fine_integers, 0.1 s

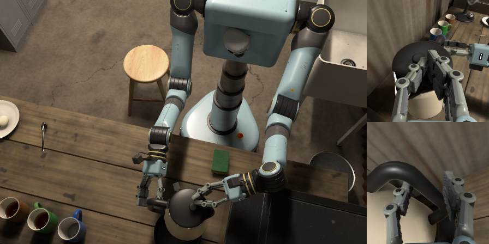R 765 -184 1058, 98 10 -18, -1 -87 -50, 48. L 737 -35 1158, 42 -84 -34, -89 -45 0, 0. Camera 952 -24 2104, -43 -11 -90, -24 97 0
76516,-18376,105793,-21044,4580,-17009,4781,73700,-3547,115799,18537,-11328,12941,0

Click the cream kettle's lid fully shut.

76366,-18267,106351,-20535,5046,-16685,4191,73573,-3623,115694,18555,-11339,12900,0
